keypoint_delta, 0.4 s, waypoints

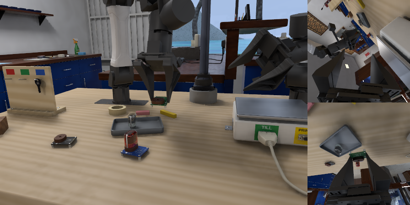R 13 138 554, -11 93 -35, 96 0 -29, 39. L 224 100 603, -94 17 -30, 33 65 -68, 75. Camera 221, -1 26 97, 100 3 0

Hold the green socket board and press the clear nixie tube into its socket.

R585553509467482504433486480
